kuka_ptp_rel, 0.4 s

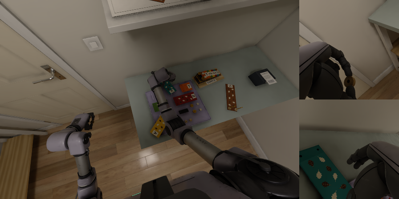R joints 27 -10 71 -41 -83 56, 584 -277 82, -10 -3 -100, 57 -82 -3, 90, tips 15 -6 124, 25 99 126, 5 99 125, -11 40 66, -27 38 60. L joints -7 17 133 17 -87 4, 410 300 147, 0 0 -100, -99 15 0, 8, tips 15 -29 109, 22 -60 110, 5 -44 67, -12 -41 60, -27 -39 54. Torso joints 557. Base. Head -17 69. Camera 214 -16 784, 35 -11 -93, -29 -96 0

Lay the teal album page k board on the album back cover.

R: PTP_REL {A1 7.82, A2 0.13, A3 -18.10, A4 -3.39, A5 -3.36, A6 20.59}
R: GRIP(90.4)
L: GRIP(0.0)
